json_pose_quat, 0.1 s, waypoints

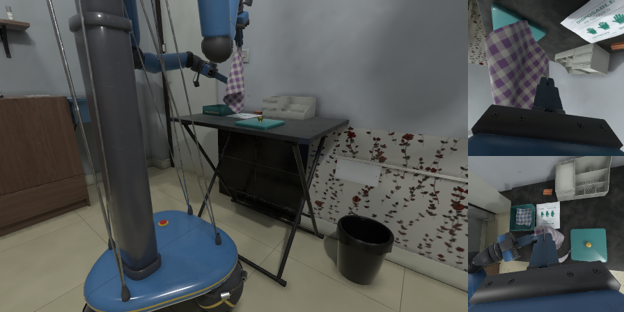R 453 -30 1095, 53 25 -81, 18 -97 -18, 2. L 474 67 935, 40 -79 -45, 89 45 1, 2. Base. Camera -420 -717 922, 73 60 -31, 64 -77 0
{"right": {"position": [0.453, -0.030, 1.095], "rotation": [0.114, -0.950, -0.058, -0.284], "gripper": 0.002}, "left": {"position": [0.474, 0.067, 0.935], "rotation": [0.447, 0.449, 0.725, -0.271], "gripper": 0.002}, "base": [0.000, 0.000, 0.000]}

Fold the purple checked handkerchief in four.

{"right": {"position": [0.467, -0.031, 1.075], "rotation": [0.108, -0.947, -0.048, -0.298], "gripper": 0.005}, "left": {"position": [0.485, 0.102, 0.955], "rotation": [0.330, 0.553, 0.727, -0.238], "gripper": 0.000}, "base": [0.000, 0.000, 0.001]}
